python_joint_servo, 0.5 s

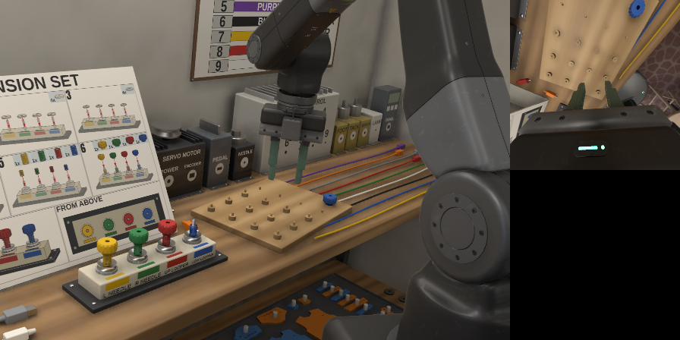R joints -16 39 91 1 49 38, 533 72 108, -1 1 -100, -38 -93 0, 37. Torso joints 462. Base. Camera -448 431 492, 90 -28 -34, -25 -96 11
arm.servo_j([-0.283, 0.689, 1.596, 0.011, 0.859, 0.661])
arm.gripper.move(0.037)
torso.move(0.462)
base.move(0.000, 0.000, 0.000)

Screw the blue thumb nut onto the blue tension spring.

arm.servo_j([-0.068, 0.790, 1.418, 0.004, 0.933, 0.289])
